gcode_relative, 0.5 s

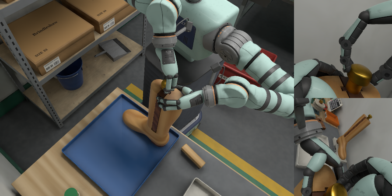R 406 230 396, 0 0 -100, 53 85 -1, 26, tips 12 21 104, 18 59 105, 3 60 104. L 407 235 348, 16 -90 -41, -98 -17 0, 50, tips 13 -9 105, 19 -71 106, 3 -71 106. Camera 739 477 934, -39 -38 -84, -75 65 6

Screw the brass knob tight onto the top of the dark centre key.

T1 G91 G1 X0.5 Y0.4 Z0.0 A0.1 B-0.1 C-9.3 S28.2
T1 M100 (thumb) -2.8 -23.3 7.2
T1 M100 (index) 1.3 16.0 4.5
T1 M100 (middle) -0.3 7.8 2.3
T2 G91 G1 X0.0 Y0.5 Z-0.1 A0.0 B0.0 C0.0 S35.1
